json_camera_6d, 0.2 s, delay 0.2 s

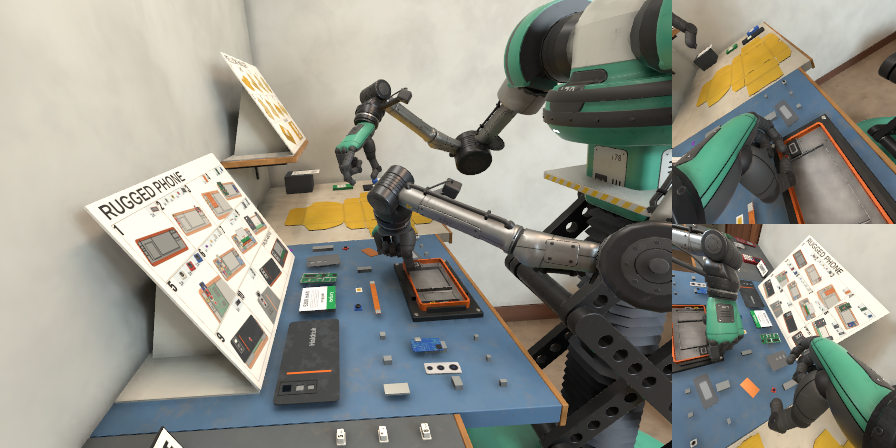R 65 -98 838, 19 96 20, -73 28 -62, 36, tips 15 12 112, 16 82 113, 6 43 74, -10 40 66, -21 39 60. L 147 88 734, 23 92 31, 0 32 -95, 3, tips 18 -33 106, 19 -57 108, 6 -44 68, -10 -41 61, -21 -40 55. Base. Camera 349, -8 -94 -32
{"right": {"position": [0.065, -0.098, 0.838], "rotation": [0.652, 0.033, -0.758, -0.735, 0.276, -0.620], "gripper": 0.036, "thumb": [0.015, 0.012, 0.112], "index": [0.016, 0.082, 0.113], "middle": [0.006, 0.043, 0.074], "ring": [-0.010, 0.040, 0.066], "little": [-0.021, 0.039, 0.060]}, "left": {"position": [0.147, 0.088, 0.734], "rotation": [0.972, -0.221, -0.073, 0.001, 0.317, -0.948], "gripper": 0.003, "thumb": [0.018, -0.033, 0.106], "index": [0.019, -0.057, 0.108], "middle": [0.006, -0.044, 0.068], "ring": [-0.010, -0.041, 0.061], "little": [-0.021, -0.040, 0.055]}, "base": [0.000, 0.000, 0.000]}

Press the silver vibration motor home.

{"right": {"position": [0.065, -0.099, 0.838], "rotation": [0.652, 0.033, -0.758, -0.735, 0.276, -0.620], "gripper": 0.036, "thumb": [0.015, 0.012, 0.112], "index": [0.016, 0.082, 0.113], "middle": [0.006, 0.044, 0.073], "ring": [-0.010, 0.040, 0.066], "little": [-0.021, 0.039, 0.059]}, "left": {"position": [0.147, 0.083, 0.732], "rotation": [0.972, -0.221, -0.073, 0.001, 0.317, -0.948], "gripper": 0.004, "thumb": [0.018, -0.033, 0.106], "index": [0.018, -0.061, 0.108], "middle": [0.006, -0.044, 0.071], "ring": [-0.010, -0.040, 0.065], "little": [-0.022, -0.040, 0.059]}, "base": [0.000, 0.000, 0.000]}
